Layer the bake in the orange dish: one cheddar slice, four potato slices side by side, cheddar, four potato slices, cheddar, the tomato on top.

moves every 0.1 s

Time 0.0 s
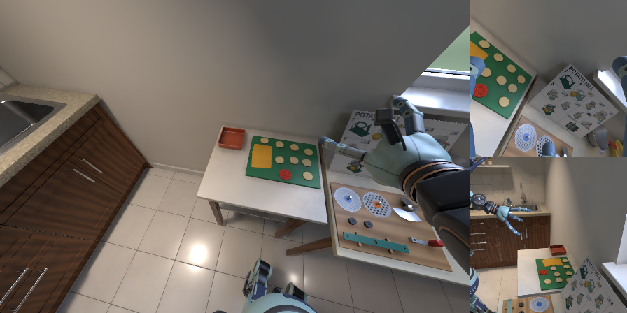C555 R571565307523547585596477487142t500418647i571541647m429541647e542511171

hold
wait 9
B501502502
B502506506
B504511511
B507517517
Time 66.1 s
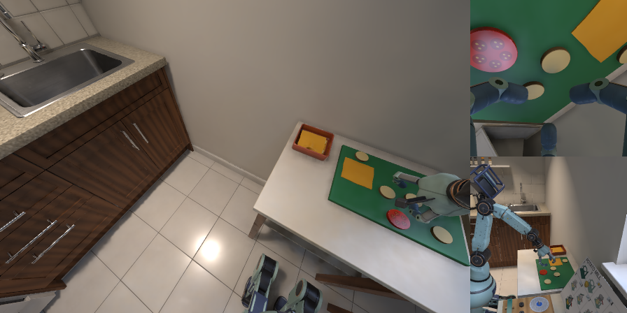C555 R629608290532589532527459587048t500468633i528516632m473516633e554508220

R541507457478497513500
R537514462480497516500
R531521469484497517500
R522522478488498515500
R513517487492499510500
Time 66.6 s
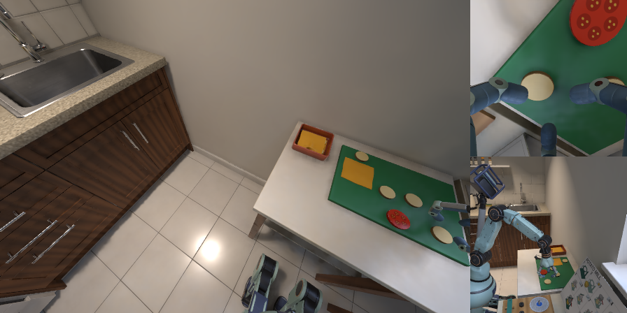C555 R645615272507600506527493596048t500468633i528516632m472516633e573516231

R506510494495499505500
R502505498
hold
R500500501500500500500
hold
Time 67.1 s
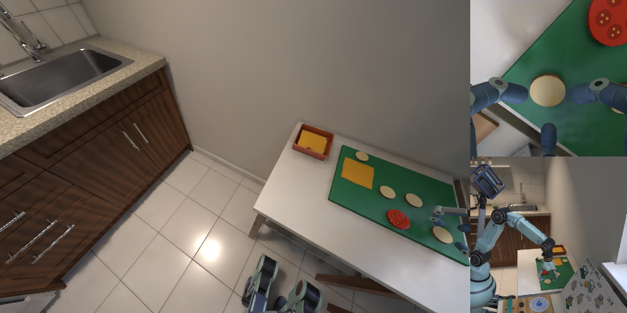C555 R647619269500600500526500597048t500468633i528516632m472516633e578519233

hold
R500505499
R499511499
R499514499
R499513499
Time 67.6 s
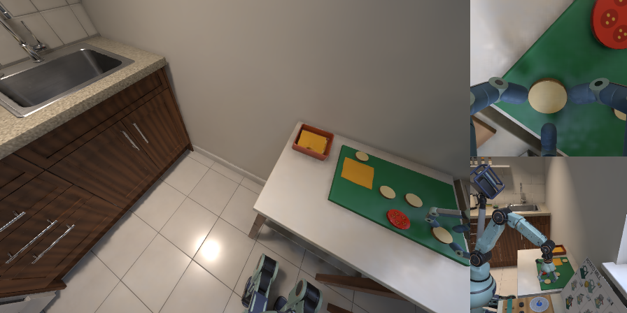C555 R647623269500600500526500597048t500468633i528516632m472516633e579519233

R499511500
R500509500
hold
R500501500
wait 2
Ri498499500m501499500
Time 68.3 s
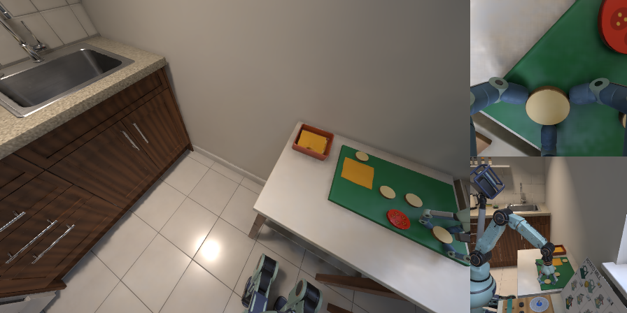C555 R647626269500600500526500597048t500468633i528516632m473516632e580520234

R500501500t500503499i495498498m504497498
Ri495497498m505497498
Rt500503499
Rm503498499
hold
R500499500t500504499i496498499m504497499
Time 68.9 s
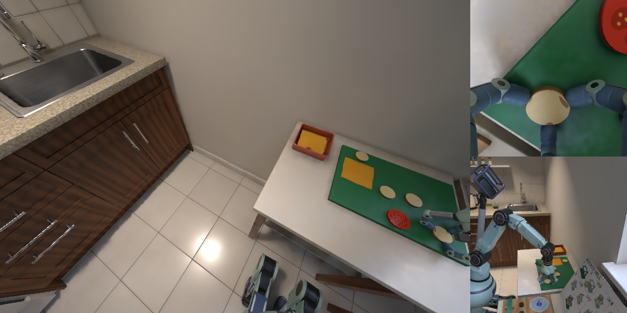C555 R647626269500600500526500597041t500471632i524514631m476514631e580520234

R500498500
R500495500
R500493500m504498499
R500490500i497498500
R500488500t500502500i498499500m502499500
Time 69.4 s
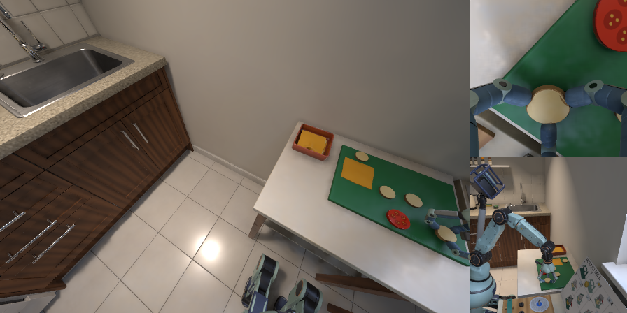C555 R647623269500600500526500597039t500472632i523513632m477513632e579520233

R500487500t500501500
R500489500i499499500
R500493500m501499500
R500497500
hold
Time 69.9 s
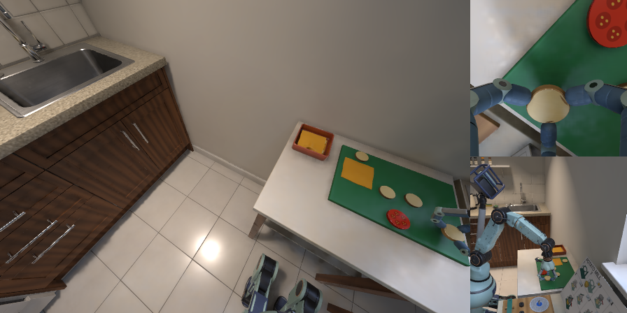C555 R647619269500600500526500597040t500472633i524514633m476514633e577518232

Ri499500500
Rt500501500
R498498503m501499499
R495496507
R490493516
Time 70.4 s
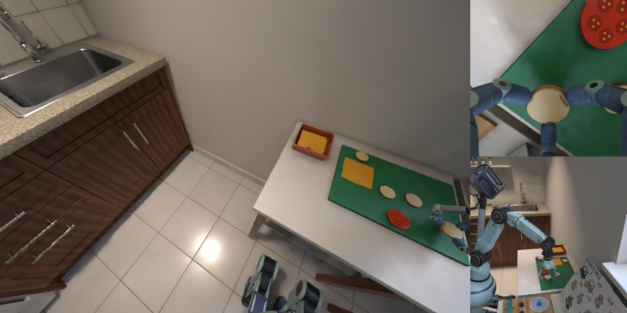C555 R645618271500600500526500597040t500471633i524514633m476514633e577518233

R484490526500500499500
R477490534501500499500
R472493541501500498500
R470497545501500498500
R470500546501499498500
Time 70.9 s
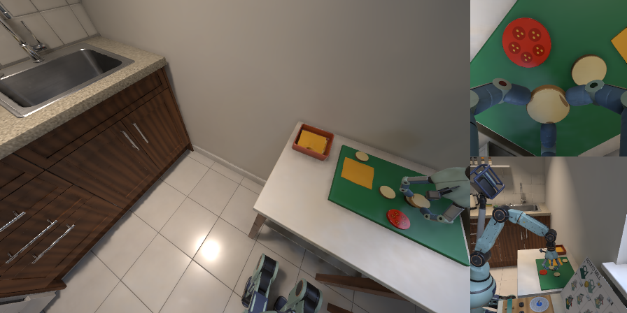C555 R632614292504600500526499597041t500471633i524514633m476514633e571517236

R469500547501499498500
R469500546501500498500
R469500546502500498500
R469501547502499497500
R470500546
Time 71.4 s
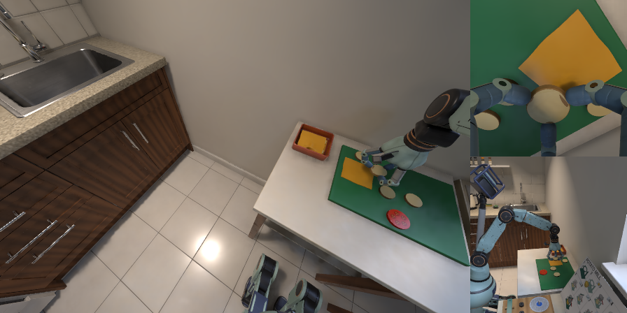C555 R617614314508600502525496597041t500471633i524514633m476514633e568521245

R469500546501500498500
R469500547501500497500
R469500547502499497500
R469501547502499498500
R469501547501500498500
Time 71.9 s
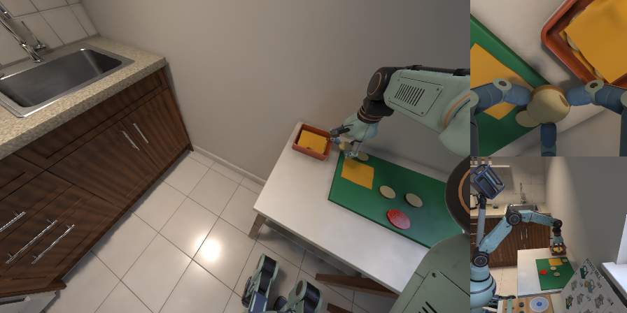C555 R600614340513599503524494597041t500471633i524514633m476514633e565530259

R471502543
R474505539501500499500
R481509530
R490514516
R496516506
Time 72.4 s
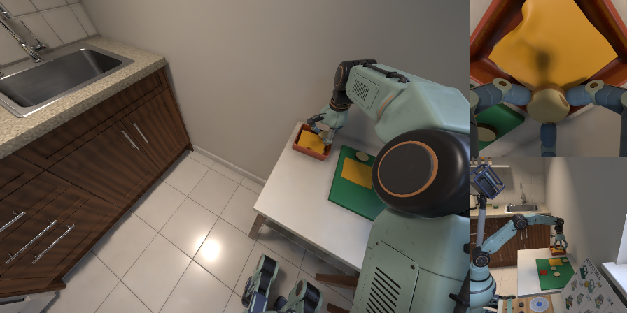C555 R589618358515599503524493597041t500471633i524514633m476514633e561542272

R499514501
R500510500
hold
hold
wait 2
Rt500499500i501500500m499500500
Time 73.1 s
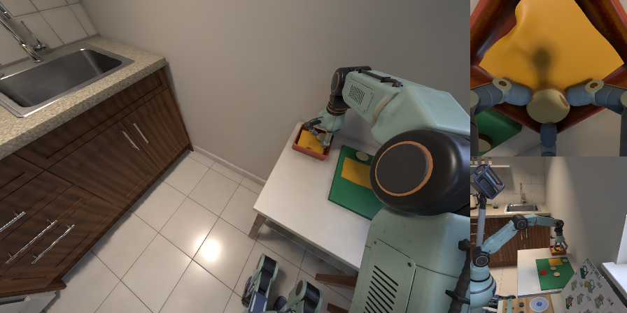C555 R588622358515599504524493597041t500471633i524514633m476514633e561543273

Rt500497500i503502500m497502500
Ri503502500
Rt500498500
hold
hold
R500499500
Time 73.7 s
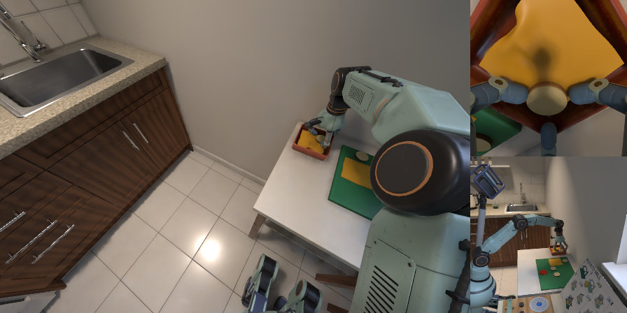C555 R588622358515599504524493597047t500468633i527516633m473516633e561543273

R500496500
R500492500
R500484499502500500500
R501473498506499501500
R509471488512497500500
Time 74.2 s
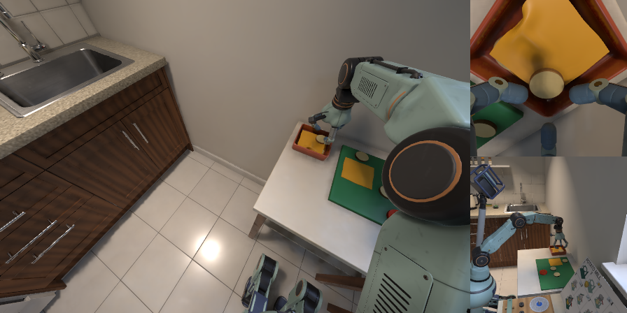C555 R589613358514598510523487596048t500468633i527516633m473516633e561539269

R522478473518494497500
R532487460521489493500
R536495454522484488500
R537500451518482483500
R537501451511481478500
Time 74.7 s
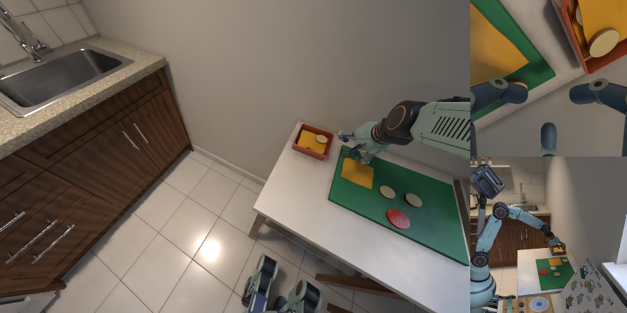C555 R605609339523586546496453588048t500468633i527516633m473516633e560515239

R538502453503481477500
R539501454494482478500
R540501454484482483500
R540500455476482489500
R540503457471483497500
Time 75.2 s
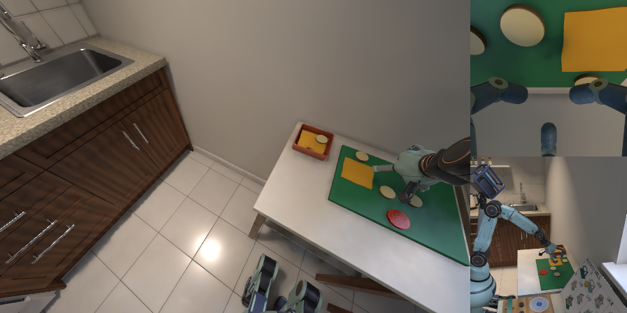C555 R628609311533585541450479584048t500468633i527516633m473516633e559511228

R539508460469483505500
R535514465470484512500
R528520472474487517500
R520521481480491517500
R512517489486495513500
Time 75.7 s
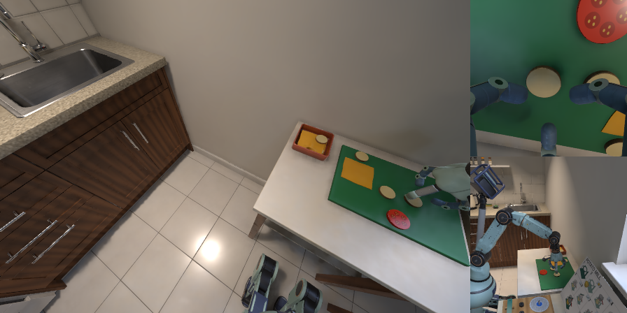C555 R642617295504600504432500573048t500468633i527516633m473516633e576521239

R505510494492498507500
R501504498497499503500
R501501500
hold
hold
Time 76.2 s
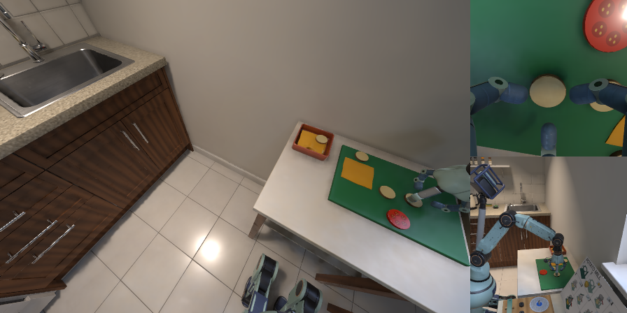C555 R643619294500600500431500572048t500468633i527516633m473516633e581525242

R500506499
R500511499
R501514499
R501513500
R500511500
